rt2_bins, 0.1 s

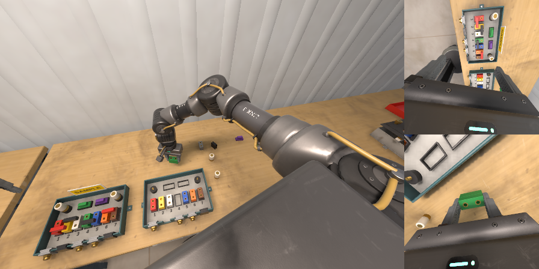R 552 -96 86, 1 0 -100, 59 81 0, 49. L 430 370 373, 0 0 -100, 84 -54 0, 110. Base. Head -28 49. Camera 119 -37 755, 58 -31 -75, -48 -88 0

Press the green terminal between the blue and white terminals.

0 119 131 128 128 127 113 163 128 128 128 128 128 128 0 128 128 128 128 128
